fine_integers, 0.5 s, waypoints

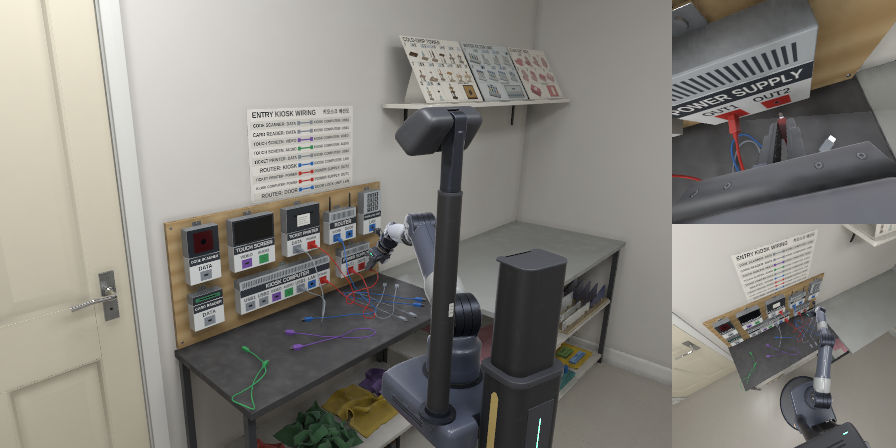R 799 -194 96, 57 16 -81, 26 -96 0, 11. Base. Camera -828 842 820, 85 -46 -27, -48 -88 0
79908,-19442,9553,-28838,-3878,-9363,1071,0,0,0

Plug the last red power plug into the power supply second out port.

80695,-19058,9689,-28789,-3932,-9325,0,27,5,1
